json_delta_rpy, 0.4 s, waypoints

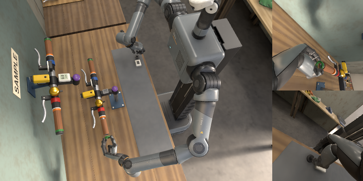R 248 -313 919, 0 1 -100, -99 12 0, 27, tips 17 25 123, 26 69 124, 6 68 124, -13 40 67. L 582 290 1020, 0 -100 -4, -87 -2 50, 27, tips 16 -22 124, 25 -66 125, 6 -66 125, -14 -43 56. Base. Camera 521 539 2210, -13 -39 -91, -97 25 3

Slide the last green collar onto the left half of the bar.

{"right": {"position": {"x": -1.3, "y": -0.3, "z": 0.2}, "rotation": {"roll": -0.3, "pitch": 0.2, "yaw": 0.2}, "thumb": {"thumb_x": 0.0, "thumb_y": 0.0, "thumb_z": -0.5}, "index": {"index_x": 0.1, "index_y": 0.2, "index_z": 0.0}, "middle": {"middle_x": 0.0, "middle_y": 0.2, "middle_z": 0.1}, "ring": {"ring_x": 0.0, "ring_y": 0.0, "ring_z": 0.3}}, "left": {"position": {"x": 2.7, "y": -1.4, "z": 0.4}, "rotation": {"roll": -2.1, "pitch": -0.1, "yaw": 0.5}, "grip": 0.13, "thumb": {"thumb_x": 1.5, "thumb_y": -11.1, "thumb_z": -2.0}, "index": {"index_x": 0.0, "index_y": 5.8, "index_z": -1.3}, "middle": {"middle_x": 0.0, "middle_y": 5.2, "middle_z": -1.6}, "ring": {"ring_x": 0.2, "ring_y": -0.1, "ring_z": 0.0}}}
